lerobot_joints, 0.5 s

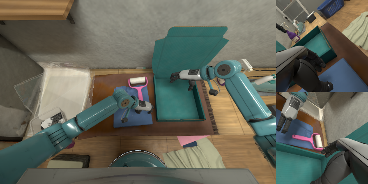R joints 41 38 -19 101 64 -71 -41, 572 -234 201, 0 0 -100, 50 87 1, 90, tips 15 -6 124, 21 99 125, 4 99 125. L joints 46 14 -58 90 44 -57 -33, 449 -35 88, -5 -1 -100, -14 99 0, 41, tips 14 -19 124, 22 -75 126, 3 -74 125. Torso joints 13. Base. Head 0 65. Camera 284 0 725, 42 0 -91, 0 -100 0
{"right_j1.pos": 41.1, "right_j2.pos": 37.8, "right_j3.pos": -18.7, "right_j4.pos": 100.7, "right_j5.pos": 64.1, "right_j6.pos": -70.7, "right_j7.pos": -40.7, "right_grip.pos": 93, "right_thumb_x.pos": 15.1, "right_thumb_y.pos": -5.7, "right_thumb_z.pos": 124.2, "right_index_x.pos": 21.1, "right_index_y.pos": 98.9, "right_index_z.pos": 125.3, "right_middle_x.pos": 4.1, "right_middle_y.pos": 99.2, "right_middle_z.pos": 125.3, "left_j1.pos": 45.5, "left_j2.pos": 14.4, "left_j3.pos": -57.8, "left_j4.pos": 89.7, "left_j5.pos": 44.4, "left_j6.pos": -56.7, "left_j7.pos": -32.6, "left_grip.pos": 42, "left_thumb_x.pos": 13.9, "left_thumb_y.pos": -18.5, "left_thumb_z.pos": 124.2, "left_index_x.pos": 21.8, "left_index_y.pos": -74.9, "left_index_z.pos": 126.1, "left_middle_x.pos": 3.4, "left_middle_y.pos": -73.7, "left_middle_z.pos": 125.5, "t1.pos": 13.0, "forward.pos": 0.0, "left.pos": 0.0, "turn_left.pos": 0.0, "pan.pos": 0.1, "tilt.pos": 65.1}

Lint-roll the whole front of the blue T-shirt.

{"right_j1.pos": 41.1, "right_j2.pos": 37.8, "right_j3.pos": -18.7, "right_j4.pos": 100.7, "right_j5.pos": 64.1, "right_j6.pos": -70.7, "right_j7.pos": -40.7, "right_grip.pos": 94, "right_thumb_x.pos": 15.3, "right_thumb_y.pos": -5.2, "right_thumb_z.pos": 124.7, "right_index_x.pos": 21.1, "right_index_y.pos": 99.0, "right_index_z.pos": 125.3, "right_middle_x.pos": 4.1, "right_middle_y.pos": 99.0, "right_middle_z.pos": 125.3, "left_j1.pos": 58.9, "left_j2.pos": 8.6, "left_j3.pos": -54.0, "left_j4.pos": 66.7, "left_j5.pos": 56.8, "left_j6.pos": -53.7, "left_j7.pos": -49.6, "left_grip.pos": 42, "left_thumb_x.pos": 14.9, "left_thumb_y.pos": -19.5, "left_thumb_z.pos": 124.2, "left_index_x.pos": 20.8, "left_index_y.pos": -73.9, "left_index_z.pos": 125.1, "left_middle_x.pos": 4.4, "left_middle_y.pos": -74.7, "left_middle_z.pos": 125.5, "t1.pos": 13.0, "forward.pos": 0.1, "left.pos": 0.2, "turn_left.pos": 0.0, "pan.pos": 0.3, "tilt.pos": 65.1}
